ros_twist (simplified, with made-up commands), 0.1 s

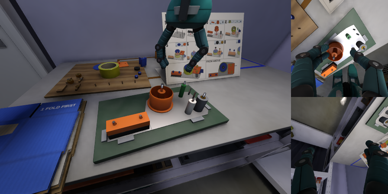R 344 -251 275, 32 -12 -94, 35 94 0, 126, tips 0 -75 146, 12 74 147, -12 74 147. L 470 89 146, 0 0 -100, -1 -100 0, 53, tips 0 36 146, 12 -34 147, -12 -34 147. Base. Head 28 40. Camera 183 39 254, 68 36 -64, 47 -88 0

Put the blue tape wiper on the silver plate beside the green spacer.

right_twist: {linear: {x: 0.000, y: 0.000, z: 0.000}, angular: {x: 0.00, y: 0.00, z: 0.00}}
right_gripper: {position: 0.126}
right_thumb: {thumb_x: 0.000, thumb_y: 0.000, thumb_z: 0.000}
right_index: {index_x: 0.000, index_y: 0.000, index_z: 0.000}
right_middle: {middle_x: 0.000, middle_y: 0.000, middle_z: 0.000}
left_twist: {linear: {x: -0.055, y: 0.246, z: 0.002}, angular: {x: 0.02, y: 0.03, z: 1.58}}
left_gripper: {position: 0.053}
left_thumb: {thumb_x: 0.000, thumb_y: 0.000, thumb_z: 0.000}
left_index: {index_x: 0.000, index_y: 0.000, index_z: 0.000}
left_middle: {middle_x: 0.000, middle_y: 0.000, middle_z: 0.000}
cmd_vel: {linear: {x: 0.000, y: 0.000}, angular: {z: 0.00}}
head: {pan: 0.00, tilt: 0.00}
